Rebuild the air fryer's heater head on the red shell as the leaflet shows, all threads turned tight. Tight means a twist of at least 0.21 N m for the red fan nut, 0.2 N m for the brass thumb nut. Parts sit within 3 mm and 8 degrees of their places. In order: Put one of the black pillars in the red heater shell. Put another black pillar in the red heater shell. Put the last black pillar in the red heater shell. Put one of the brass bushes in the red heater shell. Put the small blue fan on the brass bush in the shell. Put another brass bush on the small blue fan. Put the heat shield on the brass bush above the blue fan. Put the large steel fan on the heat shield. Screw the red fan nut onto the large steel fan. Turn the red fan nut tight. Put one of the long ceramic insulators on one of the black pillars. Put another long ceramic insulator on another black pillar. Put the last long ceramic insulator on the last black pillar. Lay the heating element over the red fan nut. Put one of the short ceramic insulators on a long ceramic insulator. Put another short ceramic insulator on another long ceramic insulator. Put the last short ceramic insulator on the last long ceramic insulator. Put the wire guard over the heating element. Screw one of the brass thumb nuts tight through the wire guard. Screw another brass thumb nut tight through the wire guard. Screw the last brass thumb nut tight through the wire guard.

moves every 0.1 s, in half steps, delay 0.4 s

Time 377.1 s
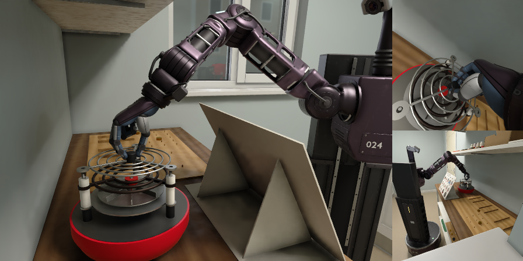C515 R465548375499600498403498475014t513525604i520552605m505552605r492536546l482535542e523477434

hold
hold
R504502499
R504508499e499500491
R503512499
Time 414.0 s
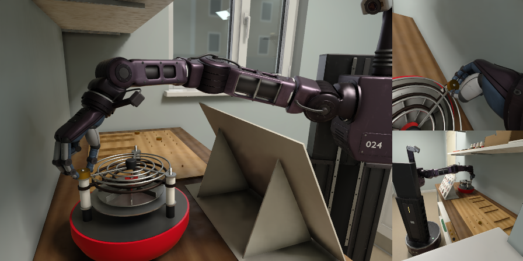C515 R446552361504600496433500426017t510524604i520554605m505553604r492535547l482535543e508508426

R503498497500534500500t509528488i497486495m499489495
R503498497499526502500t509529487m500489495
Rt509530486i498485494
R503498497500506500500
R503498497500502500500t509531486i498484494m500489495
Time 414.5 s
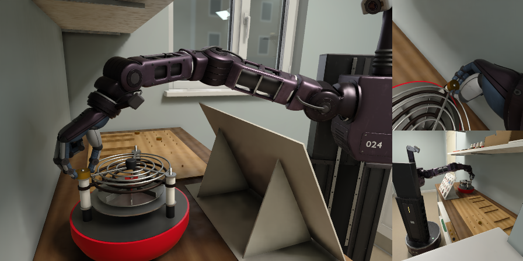C515 R446552361503600495415500447017t510524604i520554605m504553604r492536547l482535543e510501425

hold
hold
R503498497500510500500
R503498497500520500500
R504498495500526500500
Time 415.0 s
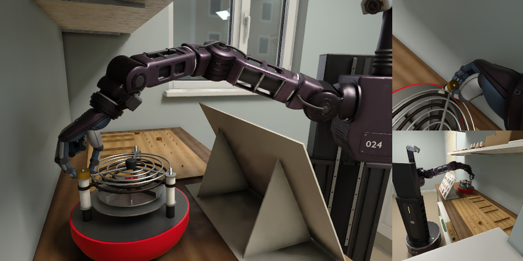C515 R446552361502600495411500455017t510524604i521554605m505553604r492536547l482535543e511500424

R504498495500524500500t510530486
R504498495500516500500
hold
hold
hold
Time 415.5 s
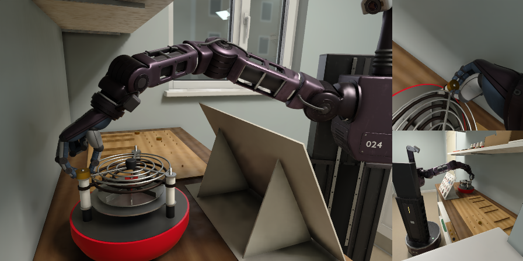C515 R446552361502600495406500466016t510524604i521554605m504553604r492536547l482535543e512497421

R504498495500512500500
R504498495500520500500
R504498495500526500500t511530486
R504498495499526502500
R504498495499518502500
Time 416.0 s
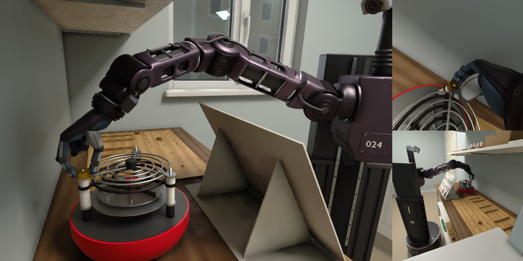C515 R446552361502600495404500471017t510524604i521554605m504553604r492536547l482535543e512496420

hold
R502498494
hold
Rt512530486i497484494
Rt507516495i498492497m500494498
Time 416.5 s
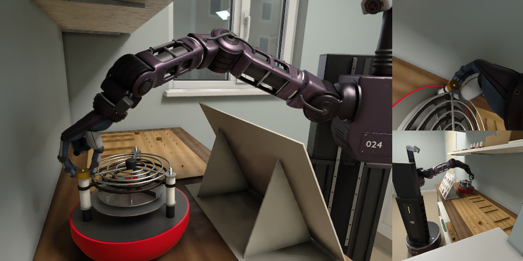C515 R446552361500600495401500488017t511524604i521554605m504553604r492536547l482535543e514494416

Rt499500500i500499500m500499500
Rt500498500i500502500m500502500
R503498497t500497500i500504500m500504500
Rt502492500i500509500m500509500r500500501l500500501
Rt503492500i500507500m501510501r500500503l501497503
Rt503495500m501506501r500499504l500499503
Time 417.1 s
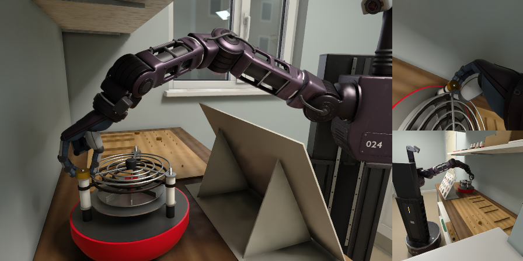C515 R446552361500600495401500488019t509522604i520555605m504553604r492536547l482535543e514494416

Rt502499500r500498506l501498503
Rt501501500l500500504
hold
Rr500500502
Rl500500501
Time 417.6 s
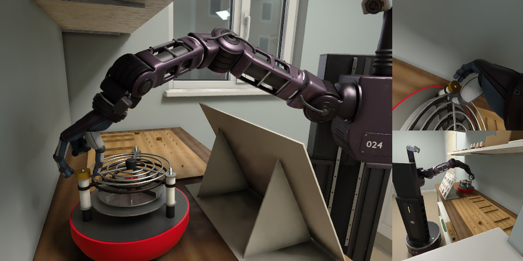C515 R446552360500600495401500488037t512514604i520563605m505564605r492536551l482533546e514494416

R502498501500488500500
R502498501500468500500l500500501e492514525
R502498501500450500500r500499500
R502500501500442500500
R502500501500442500500
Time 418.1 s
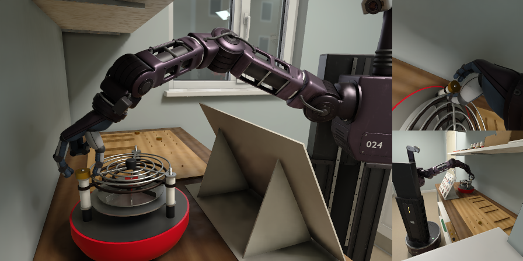C515 R446552360500600495401500483036t513515604i520563605m505564605r492534555l482533549e514494416

R502500501500442500500
R504498501500442500500
R504498501500442500500
R504500501500454500500
R504500501499474502500
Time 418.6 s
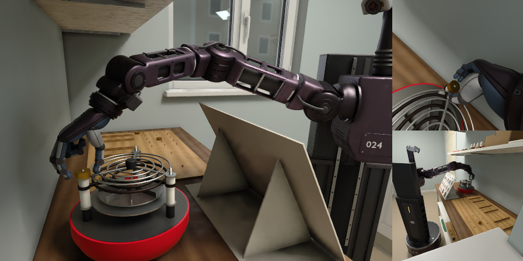C515 R446552360503600496417500444036t513515604i520563605m505564605r492533555l482533550e510503425

hold
hold
hold
Rt500506500i499495500m500494500
Rt500512500i499489500m500488500
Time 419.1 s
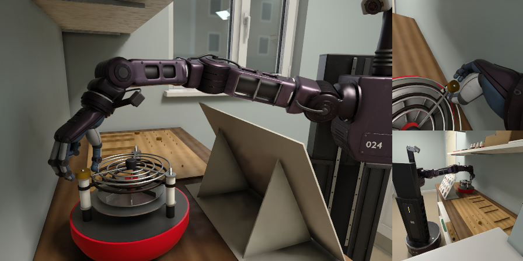C515 R446552360504600496438499421036t513515604i520563605m505564605r492533555l482533550e508509425

Rt500506500i500494500m500494500
Rt501510498i500497499m500497498r500500499l501500499
Rt502523492i499492497m499493496r500500498l501500498
Rt504536482i498484494m499485492r500500497
R503498499500500500500t505537481i498483494m499485493l500500498
Rt505538480i497480493m500482492r500500498l500500498
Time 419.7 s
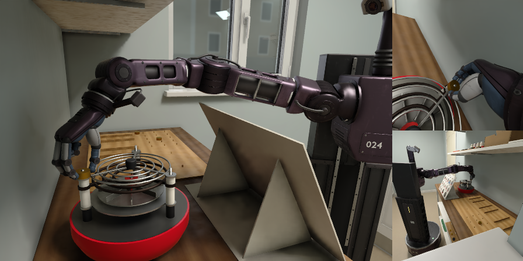C515 R446552361504600496438499422022t513521605i520556605m505556605r492533555l482533550e508509425

Rr500500498l500500498
Rr500500498l500500498
Rt503538479i497482493r500500498
Rt502537480i497483493m496484492r500500498l500501498
Rt501535483i497485494m496485493r500501498
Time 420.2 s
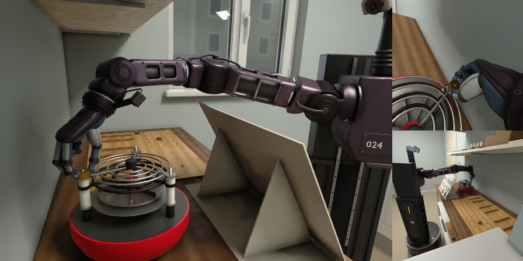C515 R446552361504600496438499422018t515523604i520554605m507554604r492533551l482533547e508509425

Rt501533484l500501498
R503498499500502500500t502532485m500486494
R502498501500510500500i498486495m501487494r499501499l500501499
R502498501500520500500t503531486
R502498501500526500500t503531486
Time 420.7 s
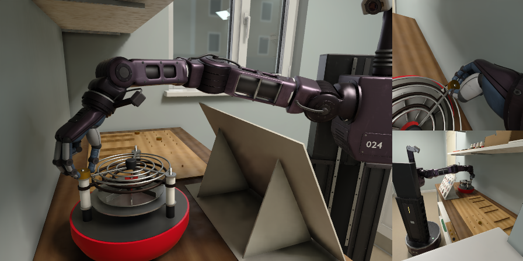C515 R446552361504600496438500422017t513524604i520554605m504554604r492534549l482534544e508509425

R502498501500528500500r500501499
R502498501500528500500
R502498501500528500500e506474494
R500498500500528500500t506529487i498488495m499486494r500501500
R500498500502526501500
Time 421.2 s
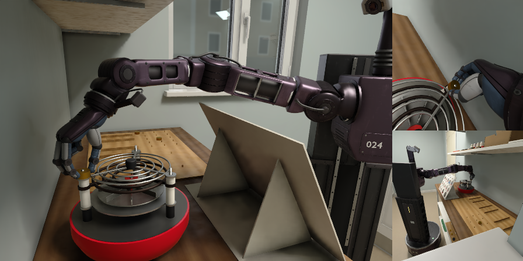C515 R446552360504600496428500430018t511524604i520554605m505555604r491535548l482535543e509507426

R499498502501518503500
Rt509530487i498489496
Rt510531486
hold
hold
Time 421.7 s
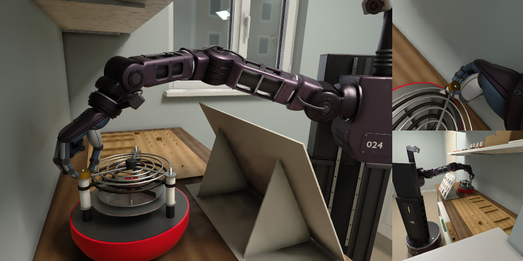C515 R446552360503600496415500447017t508524604i520552604m505555605r492536547l482535543e510501424

R501498503500516500500
R501498504500530500500
R501498504500540500500t510531486i497488496
R501498503500542500500
R501498503500542500500i497487495m500485493
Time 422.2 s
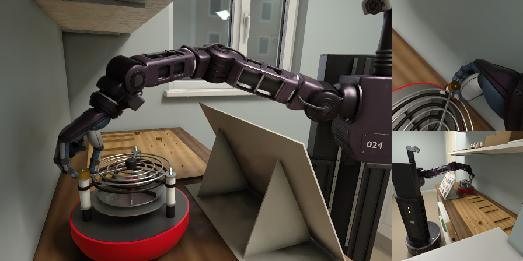C515 R446552360502600495414500449018t510524604i520553604m505555604r492536547l482535543e510501424

R501500504500540500500
R501500504502526501500
hold
R501498504500504500500
hold
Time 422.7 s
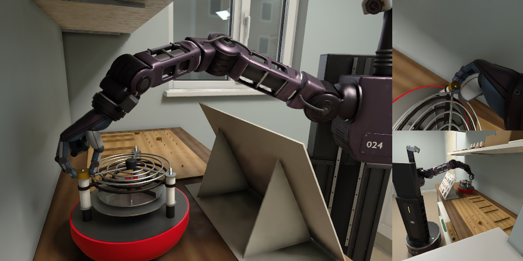C515 R446552360501600494402500481018t512524604i520553605m506555604r492536547l482535543e513495418

hold
R501498504502512501500
R503498505502522501500
R503498505500528500500
R503500505500526500500
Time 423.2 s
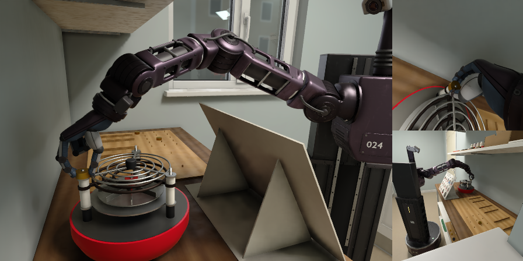C515 R446552360501600494401500486018t512524604i520553604m506555604r492536547l482535543e514494416

R502498507500518500500
hold
Rt510531485m498484493
hold
hold
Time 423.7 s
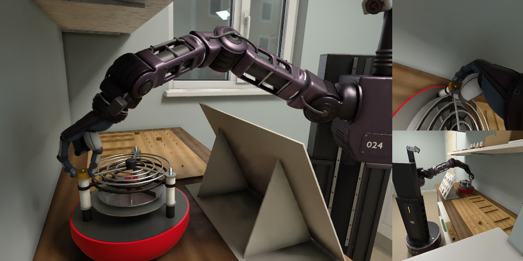C515 R446552360500600495400500502017t511524604i520553604m507555605r492536547l482535543e515493412

R502498507500512500500
R502498507500520500500t509532484m498483492e508496475
R502498507502526501500
R504498508502526501500
R502498507500520500500t508533484i498485494
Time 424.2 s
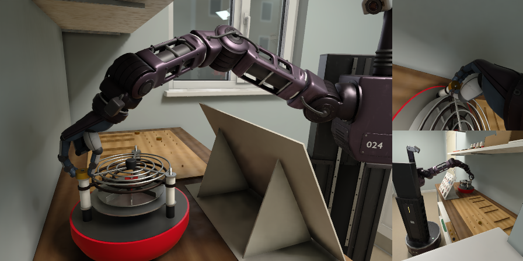C515 R446552360500600494400500504017t513524604i520553604m506555605r492536547l482535543e515493411

R503498505
Rt507533483i497484493
Rm501483492
hold
R503498503500504500500
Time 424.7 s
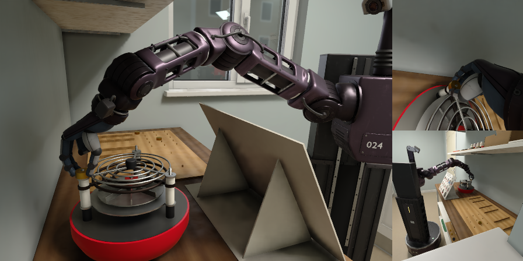C515 R446552361499600495402500521017t514525604i521553605m503555604r492536547l482535543e517492406

R505498504500512500500
R505498504500516500500
R506498502500520500500t508533483i497483493m502482491
R506498502500516500500
hold
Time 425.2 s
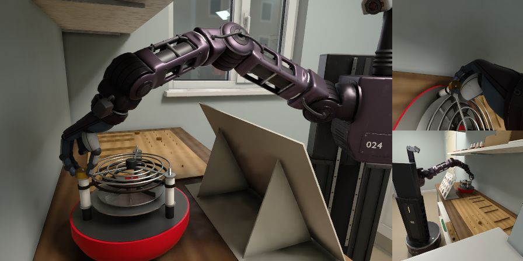C515 R446552361499600495402500522016t513525603i520553604m502555604r492536547l482535543e517492405

hold
R506498502500512500500
R506498502500522500500
R506498502500526500500
R506498502500526500500
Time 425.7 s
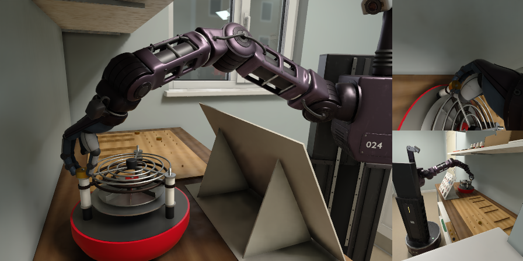C515 R446552361498600495405499532017t511525603i520553604m504556605r492536547l482535543e518493403

hold
Rt513533483m499479490
R506498502498504499500
hold
hold
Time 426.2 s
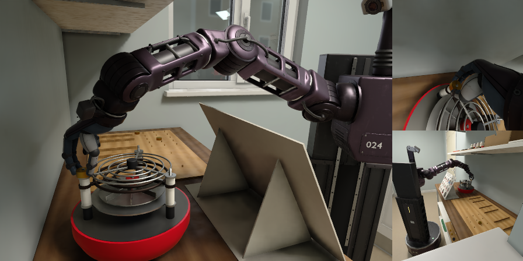C515 R446552361497600496412499547017t509526603i520553604m505557605r492536547l482535543e519495398

R503498503500508500500
R504498501500514500500
R504498501500520500500
R504498501500520500500t513531484
hold
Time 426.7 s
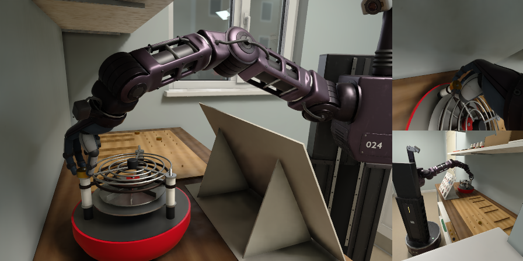C515 R446552361497600495413500549015t509526603i520553604m498555604r492536547l482535543e519496397

hold
hold
Rt508517494i498491497m505490496
Rt499500500i500499500m500499500
Rt500498500i500502500m499502500
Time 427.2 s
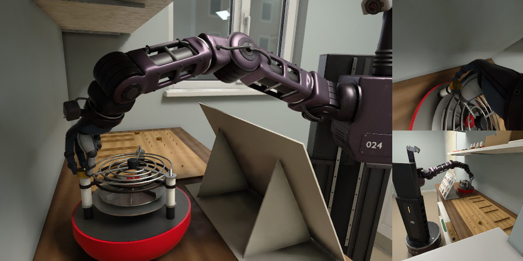C515 R446552361497600496419500558015t509526603i520553604m498555604r492536547l482535543e519499394

Rt500496500i500504500m498503500
Rt502488500i500511500m499510500r500500501l500500501
Rt503482501i500519500m501519500r500500503l500498504
R504498501t503486501i500515500m504514500r500499504l500499503
R504498501t502493500i500506500m506505500r500497504l501498504
Rt501499500m505498500r500498504l501499503
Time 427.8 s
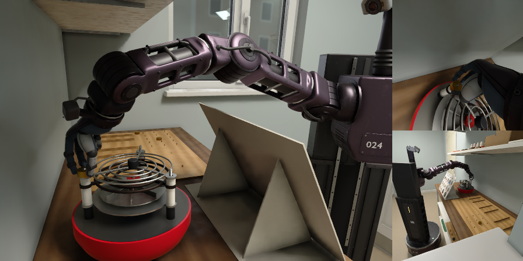C515 R446552361497600496419500559022t509523603i520557605m498559605r492536547l482535543e519499393

Rt501500500m503498500r500499504
Rm502499500r500500502
Rr500500502l500500501
Rl500500501
hold
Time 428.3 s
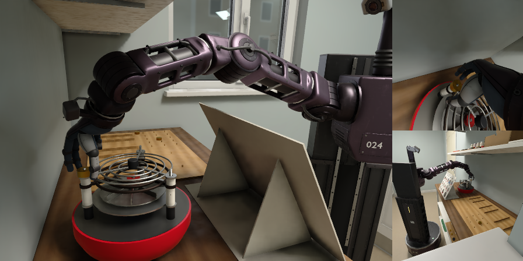C515 R446552361497600496419500559052t512508604i520572605m504572605r492534553l482533548e519499393

R504494501
R504486501
R504476501
R504466501
R504468501
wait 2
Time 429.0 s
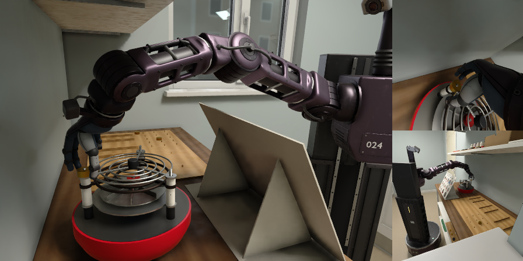C515 R446550361497600496419500559051t512507604i520572605m505571605r492534556l482533550e519498394

hold
hold
hold
R503498503
hold
R501500503
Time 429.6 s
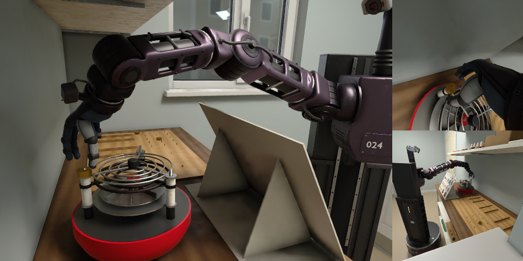C515 R446546361497600496419500559051t512507604i520572605m505571605r492534556l482533550e520497393

R501500503
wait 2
R504494520500494500500
R503490541500488500500
R502488577500482500500
R499490603500478500500e490448617
R500496618500476500500e494454629
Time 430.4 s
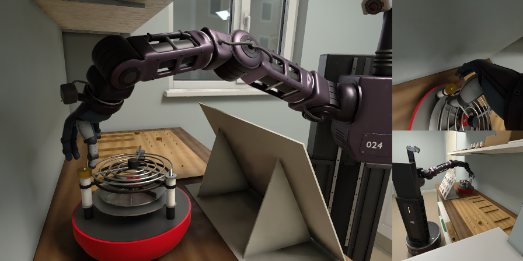C515 R446546361497600496419500559051t512507604i520572605m505571605r492534556l482533550e519496395

R501502621500476500500e502468625
R502508619500476500500e506478620
R499512620500476500500e512486609
R499514620500478500500
R499520620502478501500
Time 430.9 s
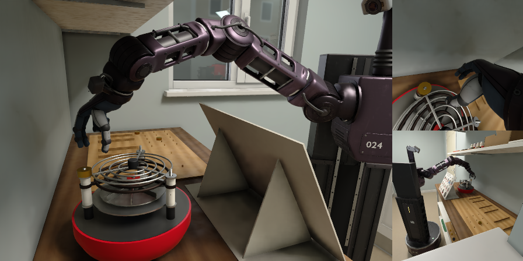C515 R445544383497600495410500544051t512507604i520572605m505571605r492534556l482533550e518484422

R498526618502478501500
R497530615502476501500
R497534615500476500500
R497540615501476498500
R494546610502478501500
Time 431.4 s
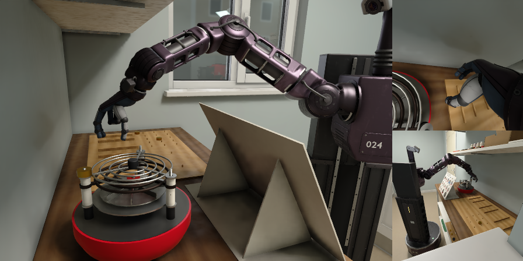C515 R445549412498600494403500525051t512507604i520572605m505571605r492534556l482533550e522483447

R494550606502478501500
R493554603502478501500
R491558602502478501500
R491564596502476501500
R491566590502476501500
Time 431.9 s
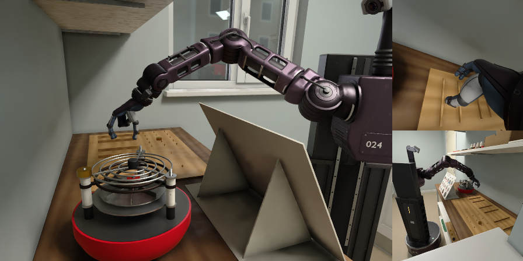C515 R444559440499600494400500506051t512507604i520572605m505571605r492534556l482533550e526492467

R495556566502478501500
R496542543502482501500
R500522519
hold
hold
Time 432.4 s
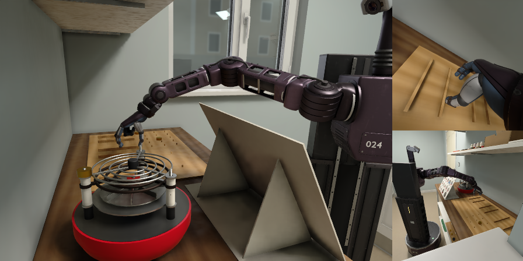C515 R441575465500600494401500485051t512507604i520572605m505571605r492534556l482533550e528515480

hold
hold
hold
R500498494
hold
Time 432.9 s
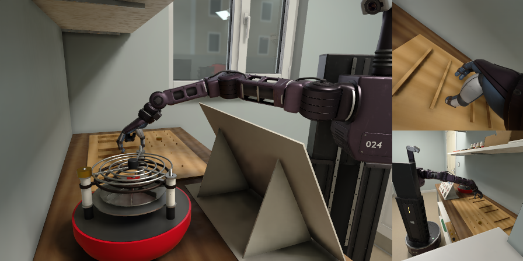C515 R441578468501600495402500480051t512507604i520572605m505571605r492534556l482533550e528519481

R502498494
hold
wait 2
B499499497
B496496487
B491491470
